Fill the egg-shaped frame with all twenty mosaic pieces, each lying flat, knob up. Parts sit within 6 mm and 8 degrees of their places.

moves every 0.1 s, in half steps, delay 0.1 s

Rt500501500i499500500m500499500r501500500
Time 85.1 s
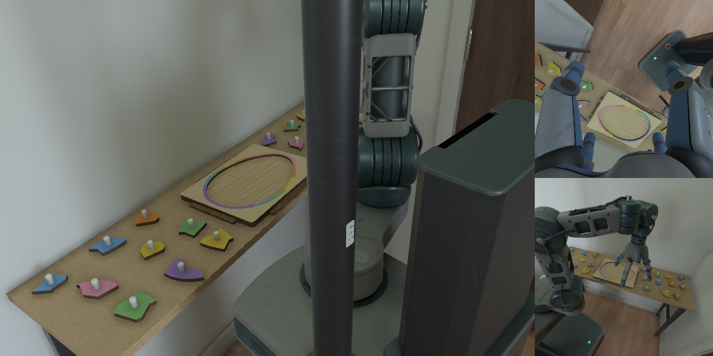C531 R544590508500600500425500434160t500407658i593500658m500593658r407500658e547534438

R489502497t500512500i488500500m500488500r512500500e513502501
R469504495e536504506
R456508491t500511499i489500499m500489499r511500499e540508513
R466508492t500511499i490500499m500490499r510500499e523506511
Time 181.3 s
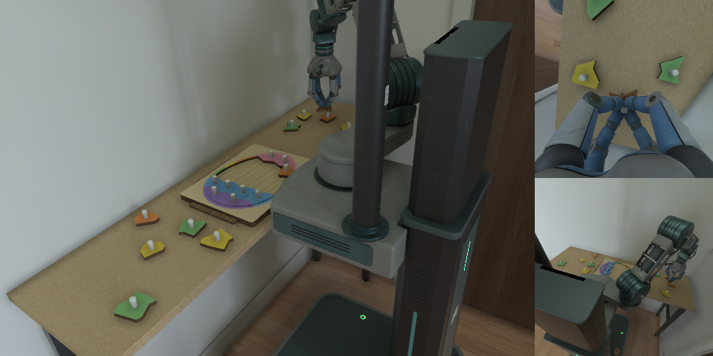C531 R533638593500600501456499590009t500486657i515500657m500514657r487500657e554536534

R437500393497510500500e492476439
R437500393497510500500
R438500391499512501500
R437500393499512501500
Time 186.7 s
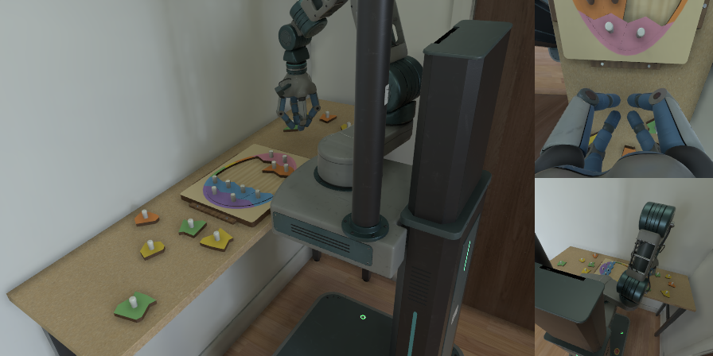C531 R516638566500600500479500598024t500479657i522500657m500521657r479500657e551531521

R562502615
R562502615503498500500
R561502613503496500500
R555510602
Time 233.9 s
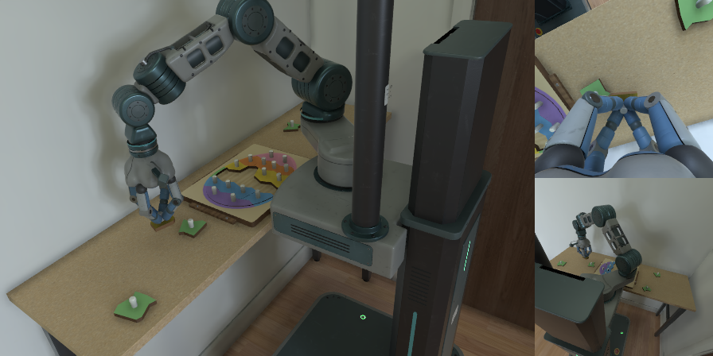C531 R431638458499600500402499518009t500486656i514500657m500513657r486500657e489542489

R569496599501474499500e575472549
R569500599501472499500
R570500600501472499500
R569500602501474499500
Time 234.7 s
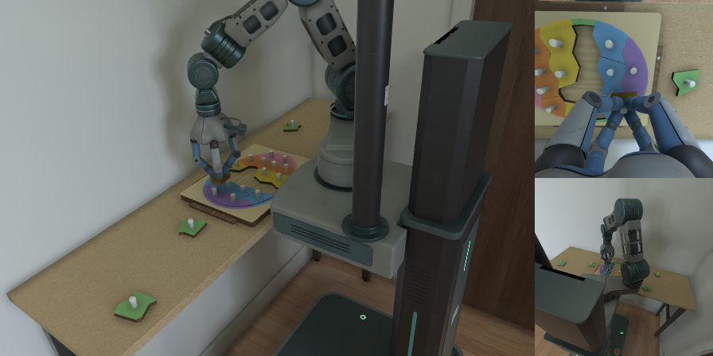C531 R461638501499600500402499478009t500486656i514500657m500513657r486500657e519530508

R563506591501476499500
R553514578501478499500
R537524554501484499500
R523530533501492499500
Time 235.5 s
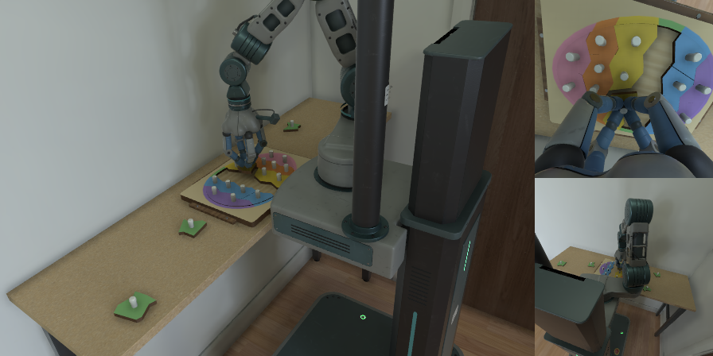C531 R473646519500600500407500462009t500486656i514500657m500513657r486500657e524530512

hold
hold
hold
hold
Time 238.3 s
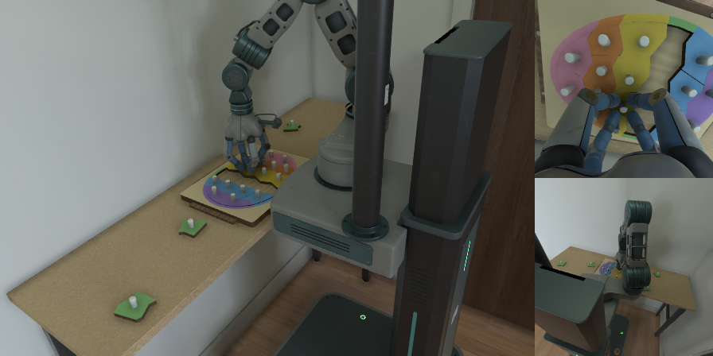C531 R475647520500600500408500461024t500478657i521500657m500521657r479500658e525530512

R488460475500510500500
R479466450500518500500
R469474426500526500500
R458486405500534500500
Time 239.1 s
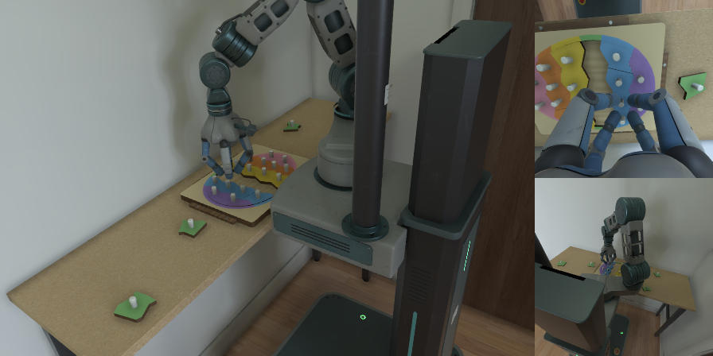C531 R461638490500600501400500498024t500478657i521500657m500521657r479500658e516531503

R451500389497540500500
R451500389500540500500
R452500388500542500500
R452500388499542501500
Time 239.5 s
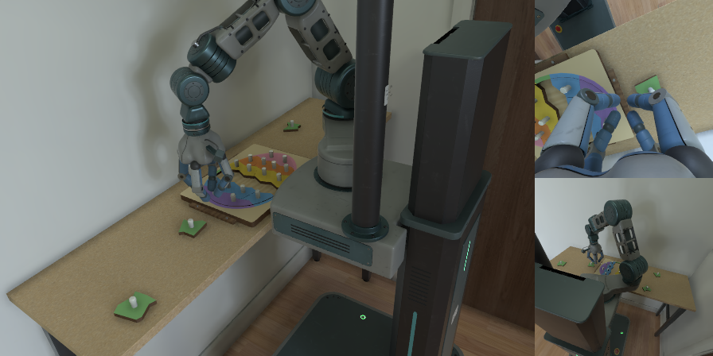C531 R451638466501600501404500527024t500478657i521500657m500521657r479500658e503536493

R452500391499540501500
R452500391499540501500
R451502389499540501500
R452502388499540501500
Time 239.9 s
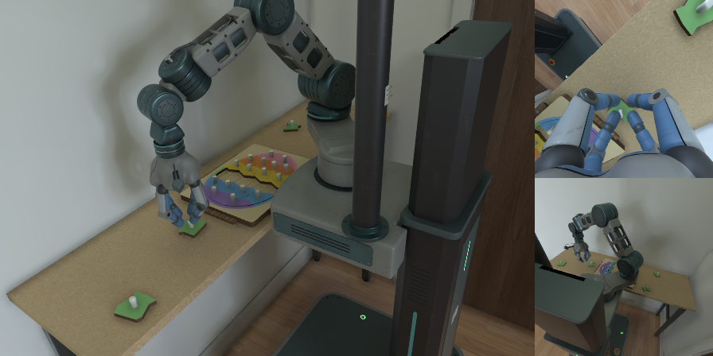C531 R441638443501600500416500555024t500478657i521500657m500521657r479500658e490543481

R452500388499540501500
R451500389500542503500
R452502391500540503500
R457510401499536501500
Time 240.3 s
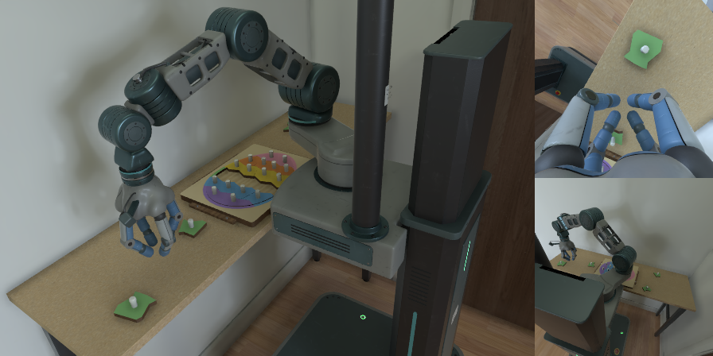C531 R430638419500600501436500577024t500478657i521500657m500521657r479500658e476552465

R464520416499530501500e456546439
R473526441499522501500e468542453
R485526464499514501500
R493518485
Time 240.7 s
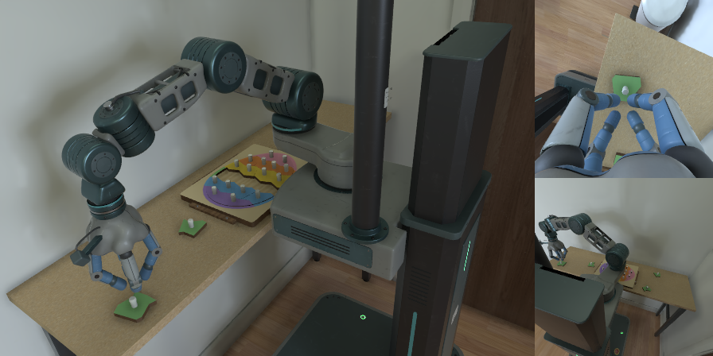C531 R423642402501600501453500588024t500478657i521500657m500521657r479500658e468560455

R498514496
hold
R500500503500500500500
hold
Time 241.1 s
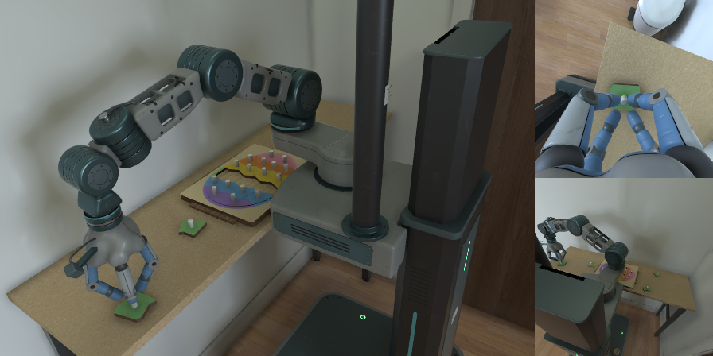C531 R423645401500600500454500589024t500478657i521500657m500521657r479500658e468561454

hold
R501514501
R501528501
R501532501
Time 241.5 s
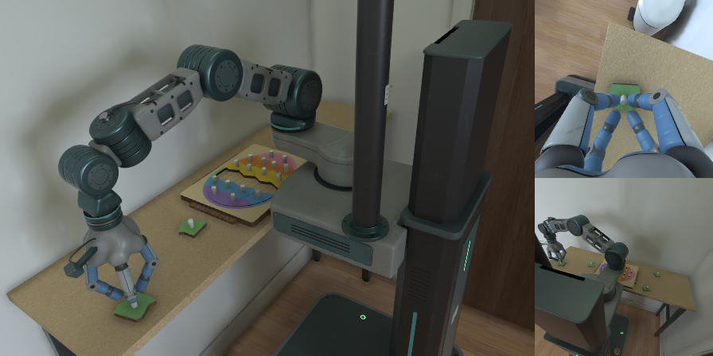C531 R423647402500600500454500589024t500478657i521500657m500521657r479500658e468562454

R500524500t500504500i496500500m500496500r505500500
R500514500
R500508500t500504500i496500500m500496500r505500499
Rt500504500i496500500m500496500r505500499
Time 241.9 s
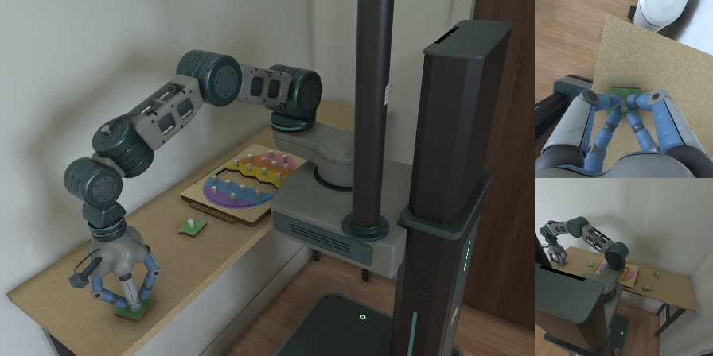C531 R423651402500600500454500589017t500482657i518500657m500518657r483500658e467563453

Rt500504500i496500500m500496500r505500500
Rt500504500i496500500m500496500
Rt500499500i501500500m500498500r499500500
Rt500502498i495500497m500496497r505500497
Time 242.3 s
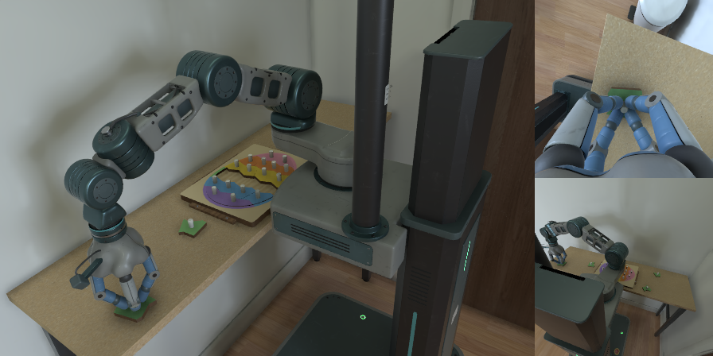C531 R423651402500600500454500589011t500485658i516500658m500515658r486500658e467563453

Rt500506497i490500495m500491495r510500495
R500498500t500508496i487500493m500489494r513500493
R500484500i488500494
R500470503r511500494
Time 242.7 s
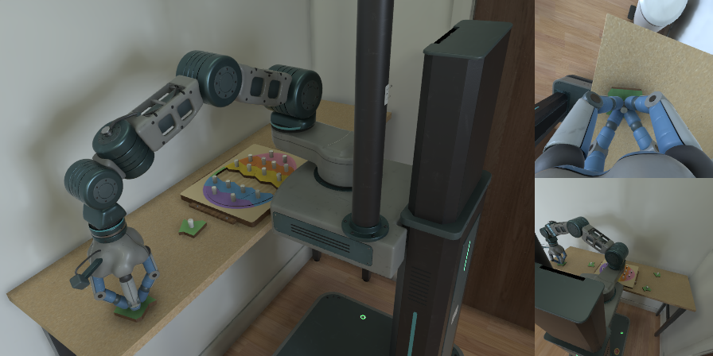C531 R423651402500600500454500589009t500486657i515500657m500514657r487500657e467563453

R505458513500496500500
R509452528500490500500
R517454555500480500500
R523462580500470500500
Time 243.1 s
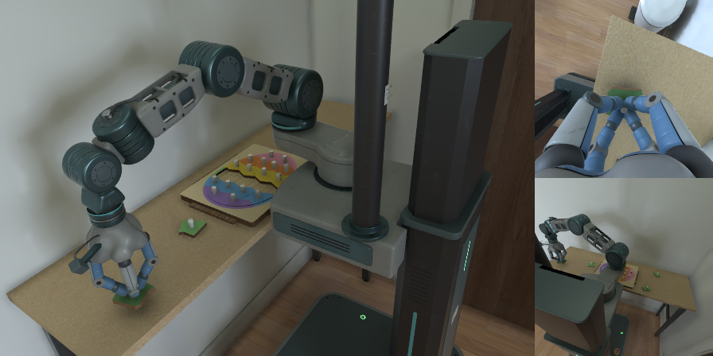C531 R424642406500600500450500586009t500486657i515500657m500514657r487500657e471556459

R532476603500464500500e551462574
R537488615501458499500
R537496621501456499500
R537500621501456499500
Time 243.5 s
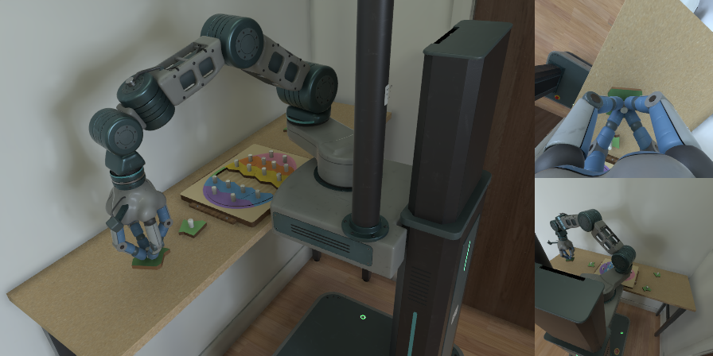C531 R431638428499600500428500569009t500486657i515500657m500514657r487500657e483547475

R538500619501456499500
R538498619501456499500
R537498621501456499500
R537500621501456499500
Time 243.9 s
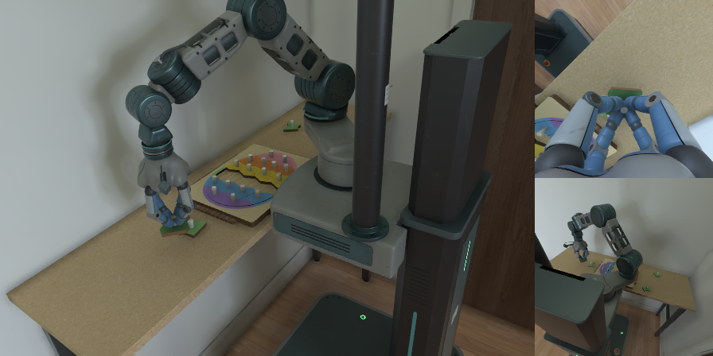C531 R439638454499600500409499542009t500486657i515500657m500514657r487500657e495539490

R538500619501456499500e556476554
R538500619501456499500e555482550
R538500619501456499500
R537500621501456499500
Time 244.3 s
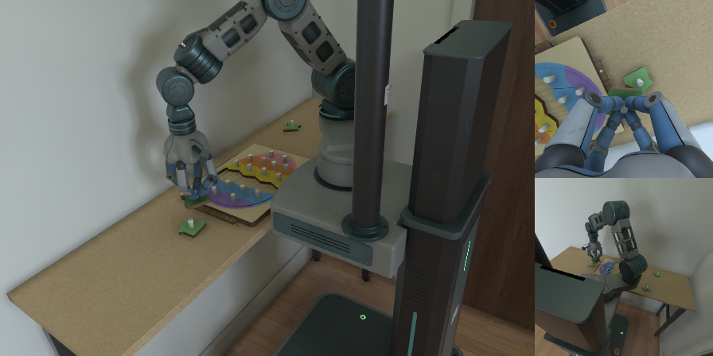C531 R447638479499600500401499511009t500486657i515500657m500514657r487500657e507534501

R537500621501456499500
R537500618500456500500
R532506608500460500500
R528514593501466499500
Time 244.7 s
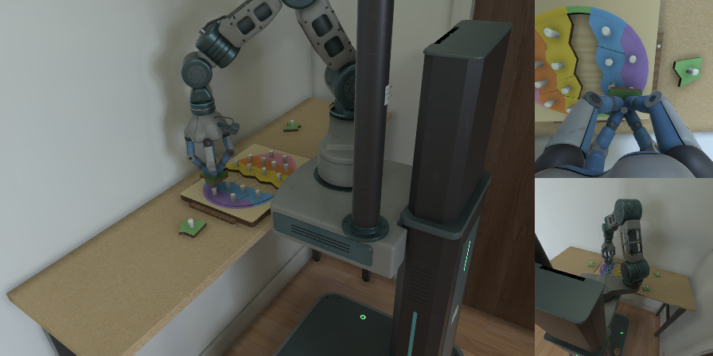C531 R455638505499600499402499479009t500486657i515500657m500514657r487500657e515531510

R518524565501474499500
R512530539501484499500
R506528517
R502522504
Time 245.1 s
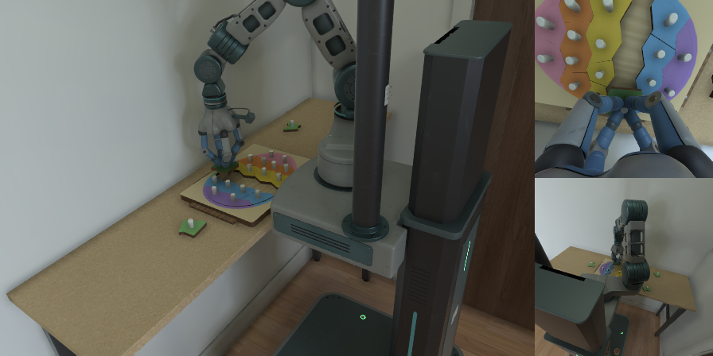C531 R459643517500600499407500464009t500486657i515500657m500514657r487500657e515532513

R500514500
R500508500
hold
hold
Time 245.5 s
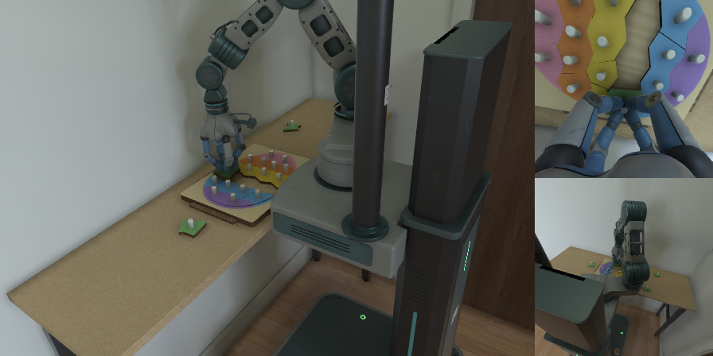C531 R459646517500600500407500463009t500486657i515500657m500514657r487500657e513533513

hold
R500500500500498500500
R500502500500496500500
R500504500500496500500
hold
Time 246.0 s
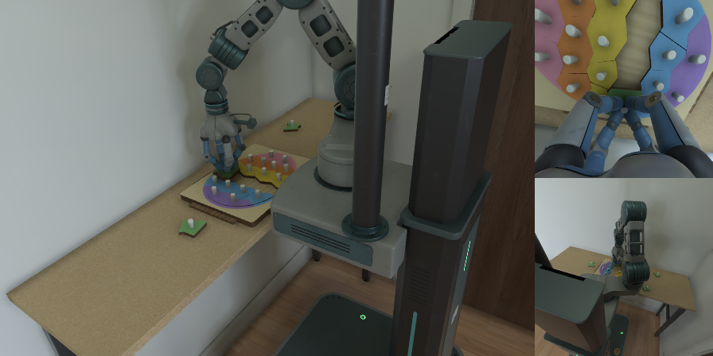C531 R459646517500600500408500462009t500486657i515500657m500514657r487500657e513534513

hold
R500500500
hold
Rt500506497i489499494r512499494
hold
R500504500
R500508500
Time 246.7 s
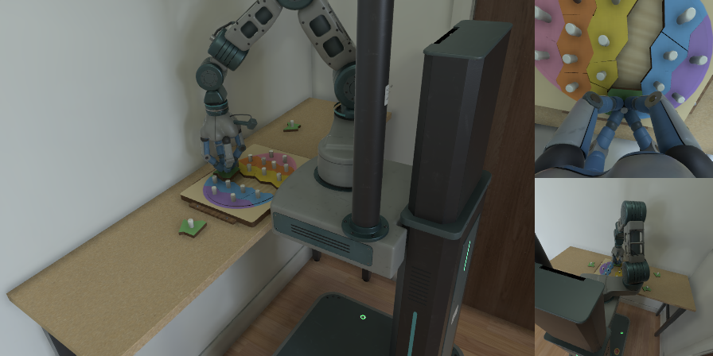C531 R459647517500600500408500461009t500486657i515500657m500514657r487500657e512534513

R500510500e499508499
R500510500e499508499
R500508500e501506499
R497506500e497502500
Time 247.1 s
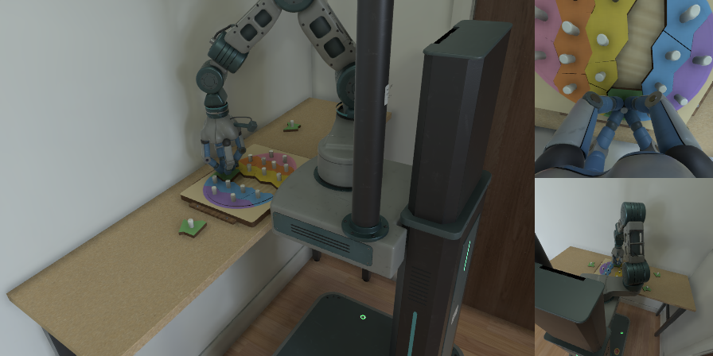C531 R459649517500600500408500461009t500486657i515500657m500514657r487500657e512535513

R496502499
R496500499500498500500t500505498i491499496m500492496r509499495
Rt500502500i497500499m500497499r503500499
Rt500499500i501500500m500501500r499500500
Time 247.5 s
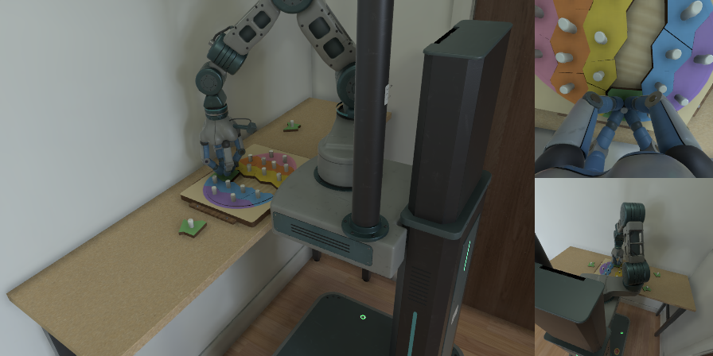C531 R458649517500600500408500461009t500485657i515500657m500514657r487500657e511535513

Rt500497500i503500500m500503500r497500500
Rt500495499i504500499m500505499r495500499
Rm500504500r496500500
Rt500498500m500504500r495500500
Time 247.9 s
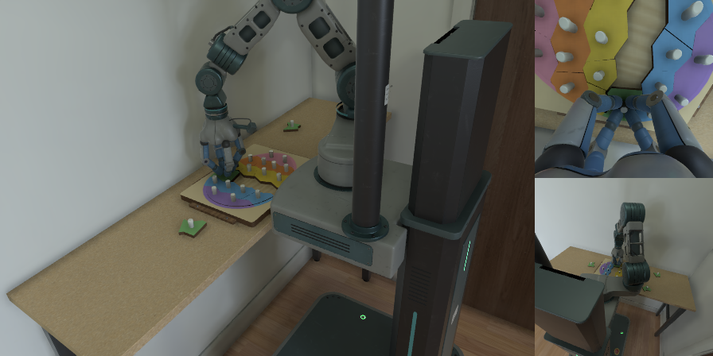C531 R458649517500600500408500461015t500482657i518500657m500517657r484500657e511535513

Rt500499501i502500501m500503501
Rt500499501
hold
Rt500499500i501500500
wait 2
R500482500
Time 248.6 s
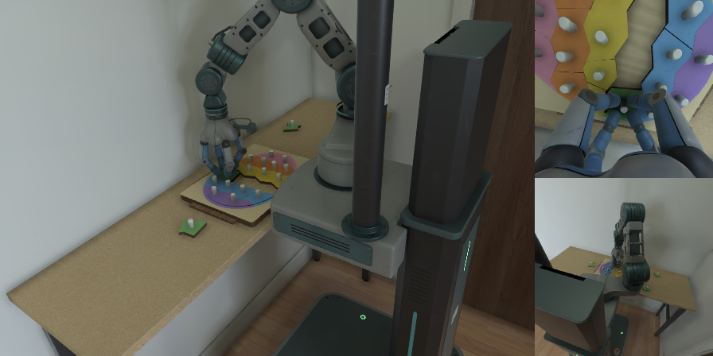C531 R458649517500600500408500461023t500479657i521500657m500521657r479500657e511535513

R500464497
R497456489
R492460476500502500500
R485468452
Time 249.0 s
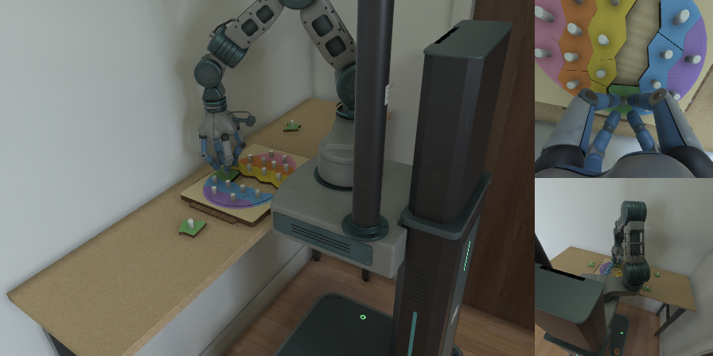C531 R458642516500600500408500461023t500479657i522500657m500521657r479500657e515532512

R480478431500502500500
R473488413500504500500
R469496402500504500500
R469500399500504500500
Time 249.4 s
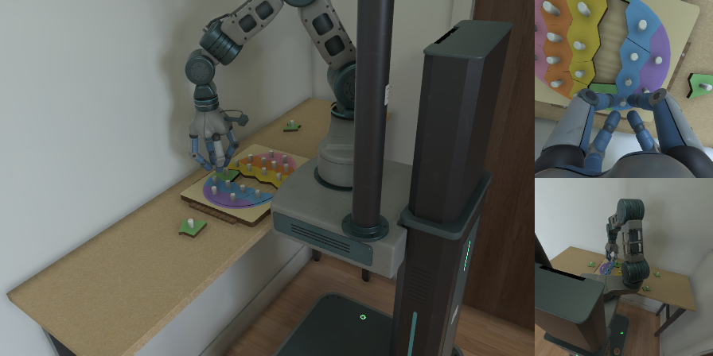C531 R453638500500600500407500463023t500479657i522500657m500521657r479500657e511532506

R471500397500504500500e467514463
R469500396499504499500
R469502399497504500500
R471512409499504501500
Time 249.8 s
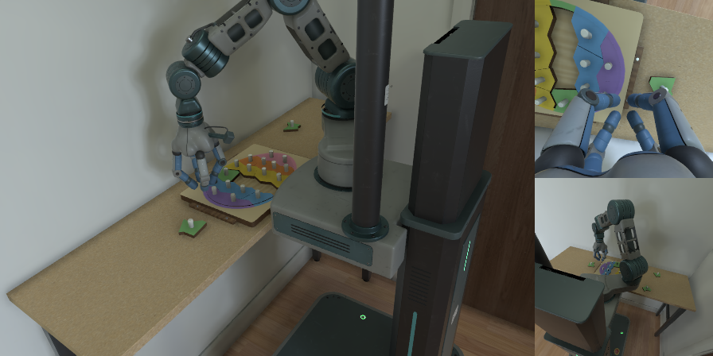C531 R447638478501600500406501466023t500479657i522500657m500521657r479500657e502535498

R477522423
R485526444
R489524465499502501500
R495518485
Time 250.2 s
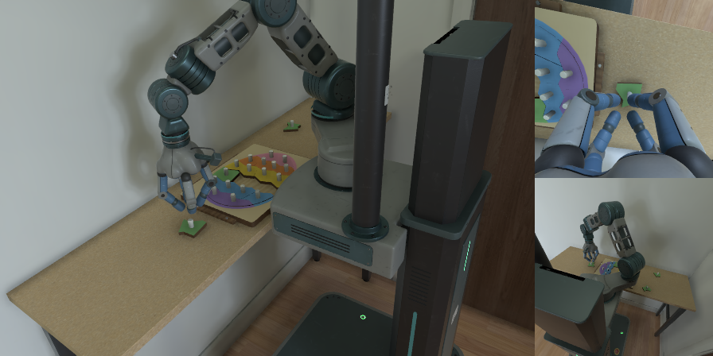C531 R442643463500600501405500468023t500479657i522500657m500521657r479500657e495539491

R498512496
hold
hold
hold
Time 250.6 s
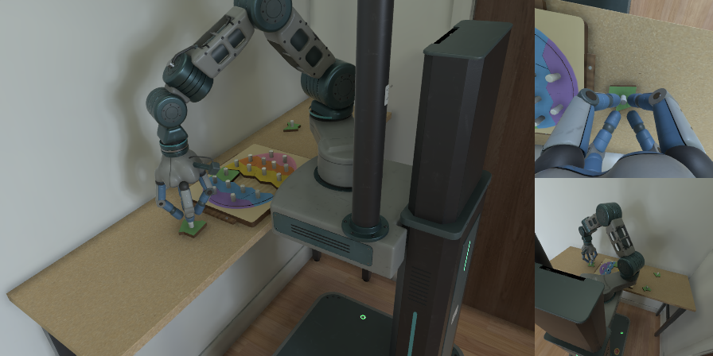C531 R442645462500600500405500468023t500479657i522500657m500521657r479500657e494539491

R500514503
R500528500
R500530500
R500524500t500505500i495500500m500495500r504500500
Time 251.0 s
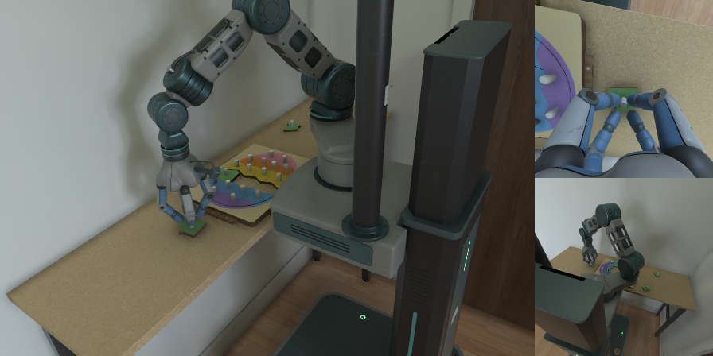C531 R442649462500600500405500468023t500479657i522500657m500521657r479500657e492541490

R500516500
R500510500t500505500m500495500r504500500
Rt500505500i495500500m500495500r504500500
Rt500505500i495500500m500495500r504500500
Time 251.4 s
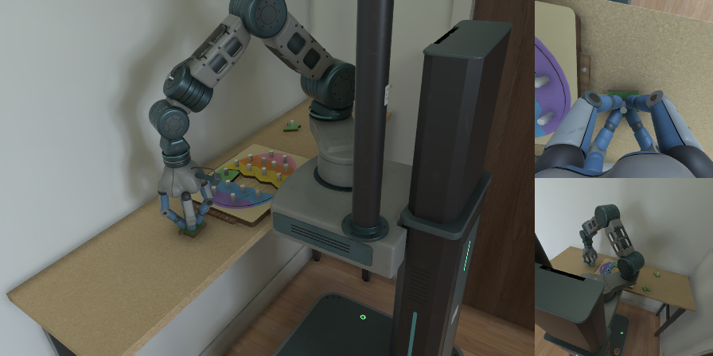C531 R442652462500600500405500468012t500484658i516500657m500516658r483500657e491542489

Rt500501500i495500500m500499500r504500500
Rt500502499i498500499m500497498r502500499
Rt500505497i494500496m500492495r506500496
Rt500508495i489500493m500487493r510500494
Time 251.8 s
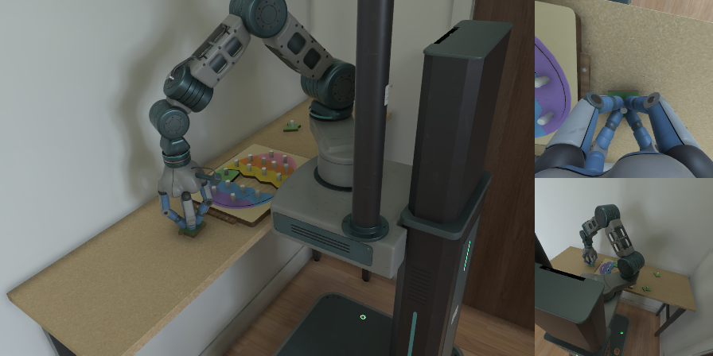C531 R442652462500600500405500468010t500486658i514500658m500515657r485500657e491542489

R500496500t500509495i488500493r511500494
R500484500t500508496i489500494m500488494
R501470501i490500495e519494507
R506458511500502500500
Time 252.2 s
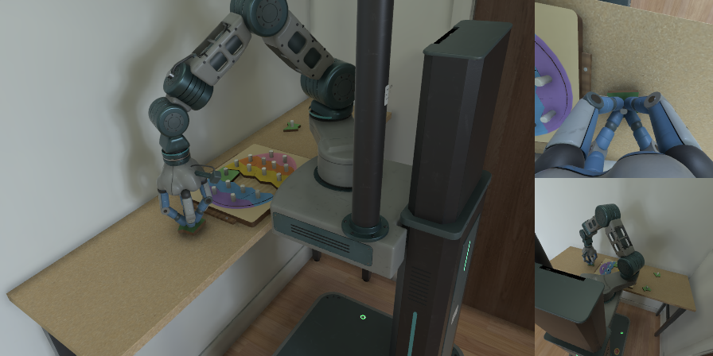C531 R442648462499600500405499468009t500487657i513500657m500514657r486500656e493541490

R516452527500506500500
R531456552500512500500
R546464574501518499500
R557476593500524497500
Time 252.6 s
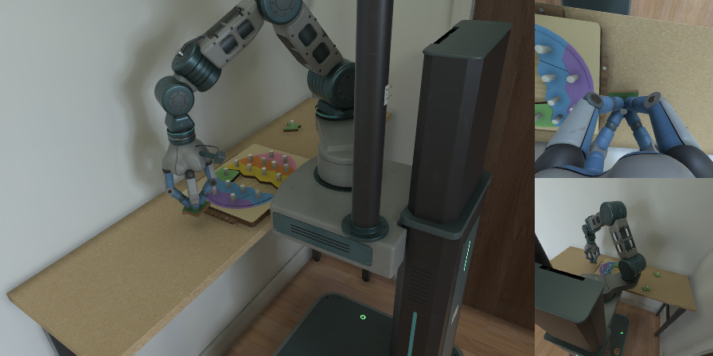C531 R448639472499600500403499476009t500487657i513500657m500514657r486500656e503535497

R563488605499526499500
R569496610500526500500
R569500610501526499500
R560508599501524499500
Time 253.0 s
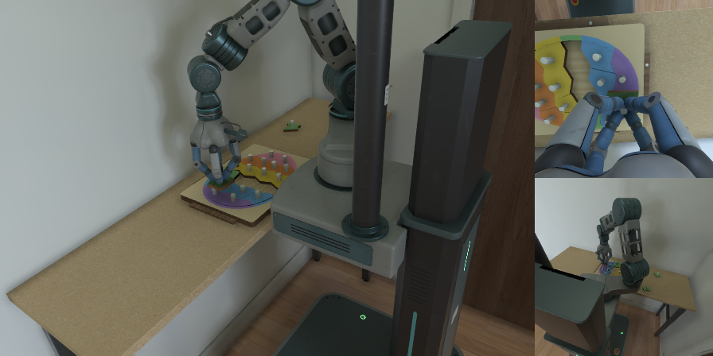C531 R460638492499600500400499493009t500487657i513500657m500514657r486500656e515531504

R551516585501522499500
R538526561501516499500
R523530536501510499500e504510504
R510528515
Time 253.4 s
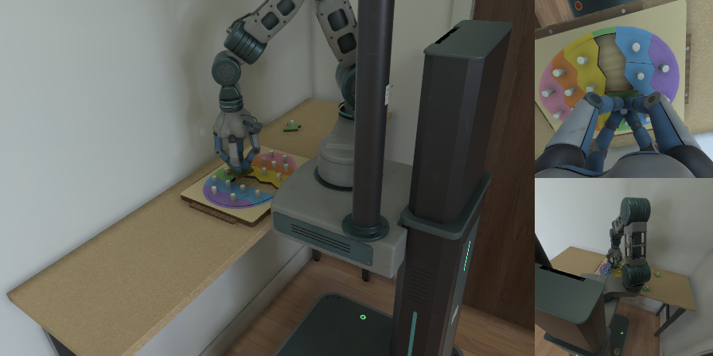C531 R470643509500600500400500508008t500487657i513500657m500514657r486500656e524530509

R503522506
R500514500
R499508499
hold
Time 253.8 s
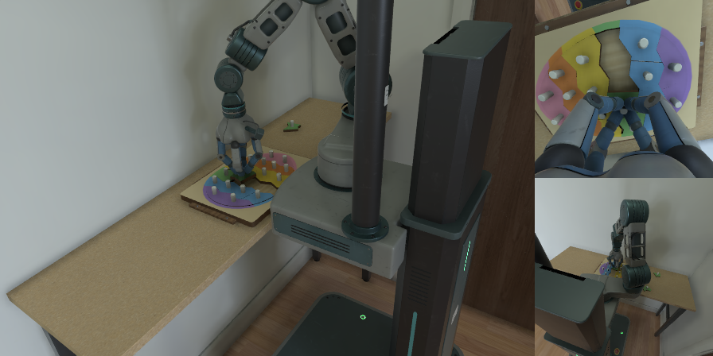C531 R471646509500600500400500508008t500487657i513500657m500514657r486500656e522531509

hold
hold
R500502500500502500500
R500502500500504500500
R500504500
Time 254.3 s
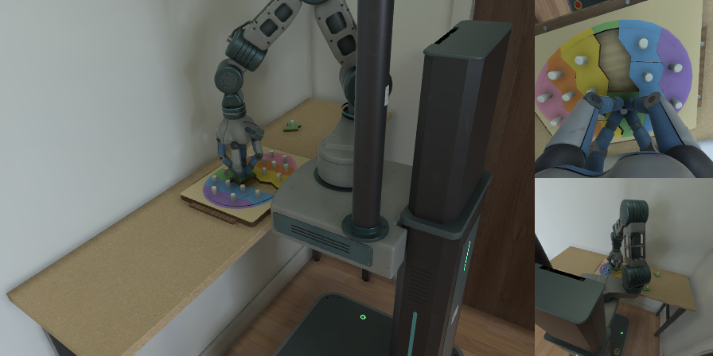C531 R471647509500600500400500509008t500487657i513500657m500514657r486500656e522531509

hold
hold
hold
R500500500499502501500
R500502500499504501500
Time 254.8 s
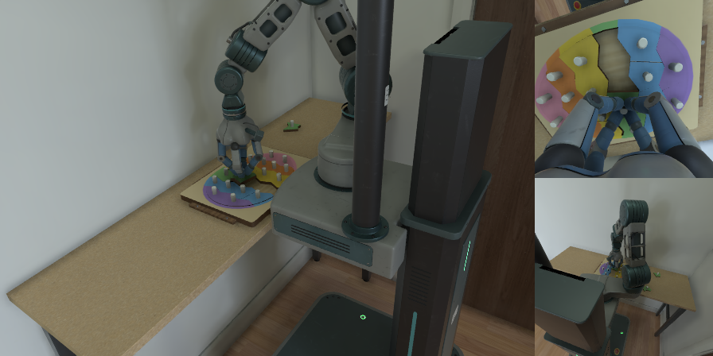C531 R471647509500600500401500510008t500487657i513500657m500514657r486500656e522531509

R500504500
R500508500
R500510500
R500510500
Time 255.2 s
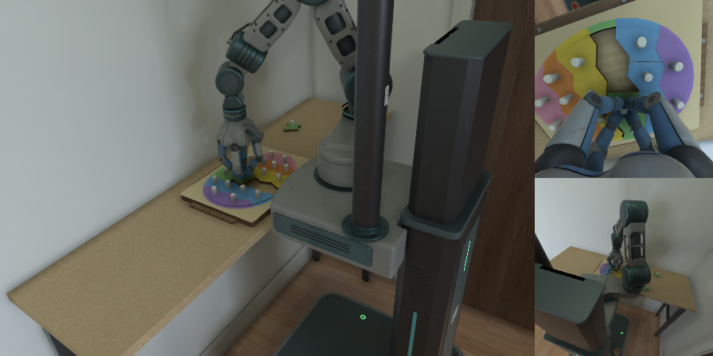C531 R471649509500600500401500512008t500487657i513500657m500514657r486500656e521532509

R500508500
R499504501
R499502504
R499502504500498500500t500505498i492500496m500491496r508500496
